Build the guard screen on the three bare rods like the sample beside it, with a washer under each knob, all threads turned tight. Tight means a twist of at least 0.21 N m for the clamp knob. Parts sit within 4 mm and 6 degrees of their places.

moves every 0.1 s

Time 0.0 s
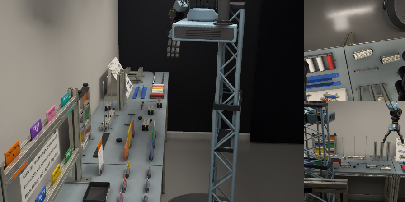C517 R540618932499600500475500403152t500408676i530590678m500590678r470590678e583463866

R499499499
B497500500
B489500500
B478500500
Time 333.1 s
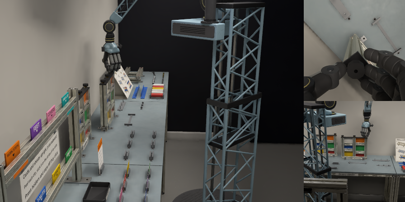C517 R429634871500600500571500429028t500475676i530523678m500526679r470523678e509481871

Rt500501500i500495500m500501499r500495500
Rt500504499i500500499m500496499r500499500
R500500500500503500500t500506497i500499499m500492498r500499498
R501500500500518500500t500508497i500498499m500491498r500498498
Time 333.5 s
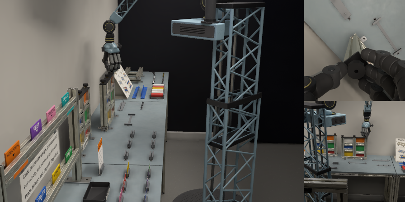C517 R429634871500600500570500429027t500477676i530519677m500527679r470519678e509481871

R501500501500536500500t500506498i500499500r500499499
R501500500500547500500t500507498i500499500r500499500
R501500500501550500500t500508498i500499500m500491498r500499500
R501499500501550500500t500509497r500498500
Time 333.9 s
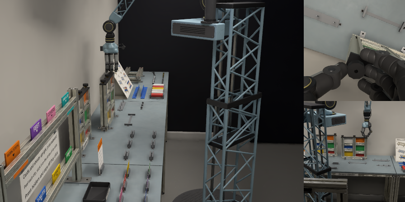C517 R430634872500600500515500401025t500477676i530518677m500526678r470518677e504477864

R501500499500550500500
R501500499500551500500i500499500
R501499499500551500500m500491498
R501500498501550500500i500499500m500490498r500499500
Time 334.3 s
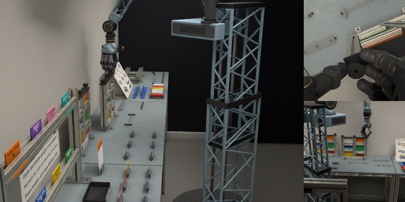C517 R430634872500600500443500418025t500478676i530517677m500526679r470516677e498473856

R500500498501550500500
R500499498500550500500
R500500498500550500500
R499500498500550500500
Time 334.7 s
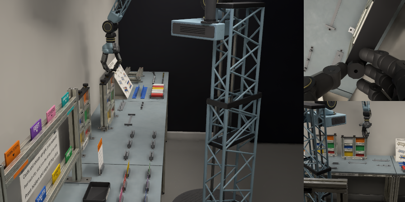C517 R431634872500600500402500478025t500477676i530516677m500526679r470516677e492470848

R499500497501550500500
R498500497501550500500
R498500498500550500500
R498500498500550500500
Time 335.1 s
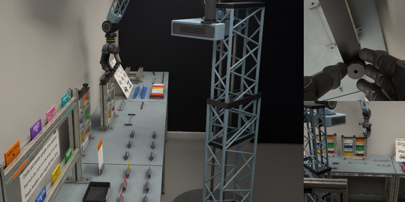C517 R431634871500600500414500550025t500477676i530516677m500526679r470516677e486470838

R498500498500550500500
R497500498500550500500
R497500499500550500500
R497500499500550500500
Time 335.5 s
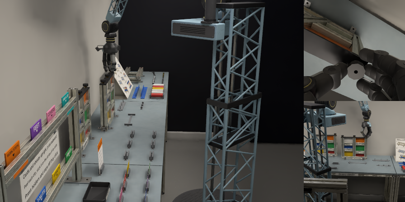C517 R430634871500600500471500596025t500477676i530516677m500526679r470516677e481470829

R497500499500550500500
R498500500500550499500
R498500500500550499500
R498500500500551500500
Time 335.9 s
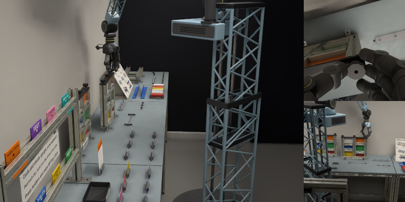C517 R430634871500600500544500590025t500478675i530516677m500526679r470516677e476473819

R498500500500551500500e487510475
R499501501500550500500i500499500m500488497
R499501501501550500500
R500500500500549500500
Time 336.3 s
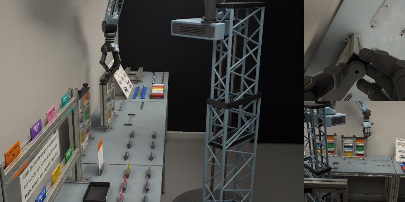C517 R429634872500600500594500535025t500479675i530516677m500527679r470516677e471477809

R500501500500548500500t500507498m500489497
R500501500500541499500t500503499m500495499
R500500500500530499500t500499500m500499500
R500501500500517500500i500501500m500501500r500501500
